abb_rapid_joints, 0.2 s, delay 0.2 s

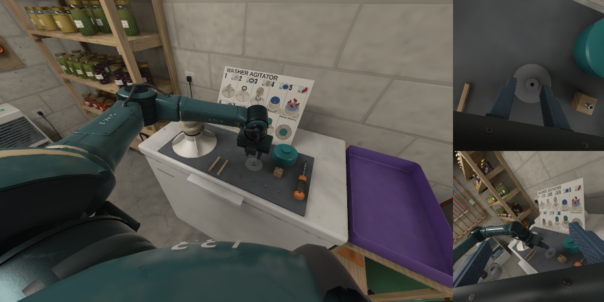R joints 132 98 -120 128 -26 33 -38, 402 -224 1223, 50 86 -7, 80 -49 -35, 110. L joints 84 36 -95 98 -114 76 73, 527 148 920, 31 4 -95, 12 -99 -1, 34. Torso joints 419. Camera 102 39 1351, 63 34 -70, 47 -88 0
T_ROB_R: MoveAbsJ [131.9,98.0,-119.5,127.7,-25.7,32.6,-38.1], vmax, fine, tool0;
T_ROB_R: g_MoveTo 110.0;
T_ROB_L: MoveAbsJ [83.6,35.9,-95.5,98.2,-114.1,76.3,73.2], vmax, fine, tool0;
T_ROB_L: g_MoveTo 34.5;
Set_torso [419.2];

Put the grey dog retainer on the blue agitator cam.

T_ROB_R: MoveAbsJ [131.8,98.1,-119.7,127.7,-25.6,32.6,-38.3], vmax, fine, tool0;
T_ROB_L: MoveAbsJ [83.0,34.2,-97.1,96.9,-115.1,74.4,74.4], vmax, fine, tool0;
